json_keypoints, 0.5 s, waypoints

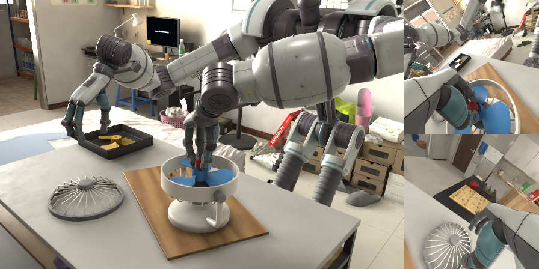R 803 -262 202, 1 0 -100, 99 11 1, 62, tips 21 17 153, 34 99 155, 9 99 154. L 665 56 178, 1 0 -100, 29 96 0, 17, tips 22 -36 153, 34 -73 154, 8 -75 154. Camera 1283 684 586, -66 -66 -36, -72 70 3
{"right": {"points": [802.6, -262.0, 322.1, 762.7, -266.1, 201.8, 844.2, -257.0, 202.4], "thumb": [21.4, 16.5, 153.2], "index": [33.6, 98.9, 154.7], "middle": [9.0, 98.9, 154.3]}, "left": {"points": [663.3, 55.7, 298.2, 670.3, 73.6, 178.3, 659.6, 37.9, 178.2], "thumb": [21.6, -36.3, 152.9], "index": [33.8, -73.2, 154.2], "middle": [8.4, -74.7, 153.9]}}

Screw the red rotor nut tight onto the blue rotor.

{"right": {"points": [803.3, -262.5, 321.5, 762.9, -266.7, 201.4, 844.2, -257.5, 201.6], "thumb": [21.6, 16.2, 153.2], "index": [33.6, 99.1, 154.7], "middle": [9.0, 99.0, 154.3]}, "left": {"points": [665.1, 55.6, 298.0, 676.2, 56.7, 178.0, 654.2, 54.2, 178.0], "thumb": [21.4, -59.8, 145.6], "index": [31.2, -62.7, 150.3], "middle": [8.3, -63.0, 148.9]}}
